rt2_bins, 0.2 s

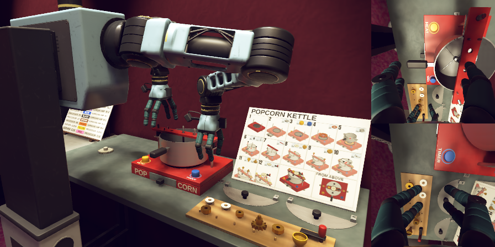R 326 -268 985, -1 0 -100, 99 11 -1, 39, tips 19 -28 131, 19 28 131, -19 28 131, -19 -28 131. L 364 -35 1062, 0 -1 -100, 100 0 0, 112, tips 19 66 131, 19 -66 131, -19 -66 131, -19 66 131. Base. Camera -400 -687 1301, 79 56 -25, 57 -82 -1

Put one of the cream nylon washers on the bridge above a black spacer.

0 123 121 107 129 127 202 166 128 128 128 128 128 128 128 128 128 128 128 128 128 128 128 128 128 128 0 128 128 128 128 128 128 128 128 128 128 128 128 128 128 128
